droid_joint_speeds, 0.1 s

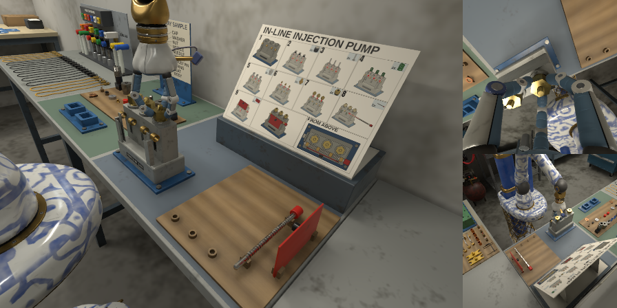R joints 3 6 11 121 -2 53 158, 411 44 989, 1 -1 -100, -86 -52 0, 28, tips 0 -22 146, 22 7 146, -16 14 146. Torso joints 512. Base. Camera 110 -453 1237, 63 56 -54, 69 -72 7

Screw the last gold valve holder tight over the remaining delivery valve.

[0.00, 0.00, 0.00, 0.00, 0.00, 0.00, 0.00, 0.91, -0.005, -0.054, 0.020, 0.129, -0.041, 0.051, -0.028, 0.115, 0.038, 0.000, 0.000, 0.000, 0.00]
